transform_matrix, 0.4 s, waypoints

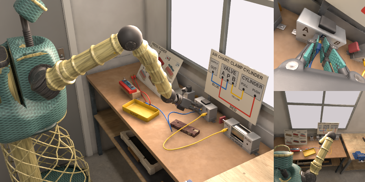R 876 -427 73, 82 -7 -57, 4 -98 18, 15. Camera -92 -1729 1109, 35 79 -49, 90 -43 -5
matrix: 0.573 0.037 0.819 0.876 0.169 -0.983 -0.074 -0.427 0.802 0.181 -0.569 0.073; gripper: 0.015

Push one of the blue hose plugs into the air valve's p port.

matrix: 0.573 0.039 0.819 0.875 0.168 -0.983 -0.072 -0.427 0.802 0.179 -0.570 0.072; gripper: 0.000
